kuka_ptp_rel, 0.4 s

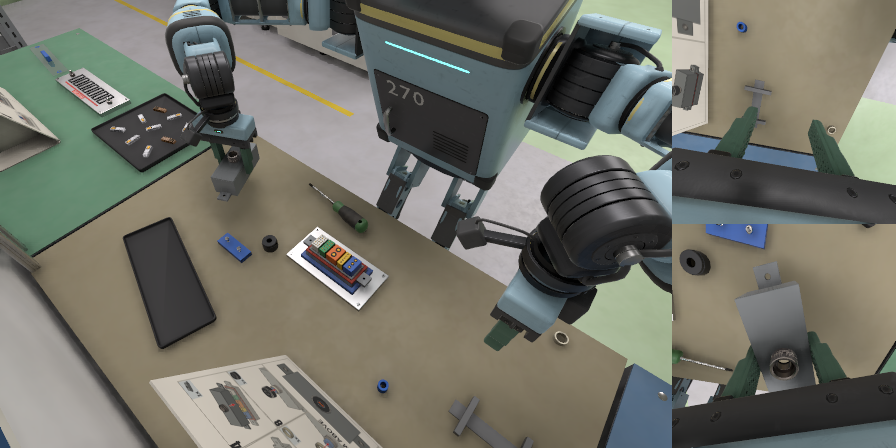R joints 113 59 -93 120 89 -88 36, 424 -268 968, 1 -1 -100, 43 -90 1, 51. L joints 128 62 -93 110 101 -98 -43, 450 329 1072, 0 0 -100, -100 1 0, 60. Torso joints 449. Base. Camera 731 288 1504, -47 -41 -78, -65 76 -1

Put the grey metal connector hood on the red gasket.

R: PTP_REL {A1 0.31, A2 -17.83, A3 -0.61, A4 -6.33, A5 0.55, A6 0.69, A7 -10.45}
R: GRIP(40.6)
L: PTP_REL {A1 -0.19, A2 -0.03, A3 -0.11, A4 -0.02, A5 -0.08, A6 0.14, A7 -0.02}
SET_torso({t1 0.9})
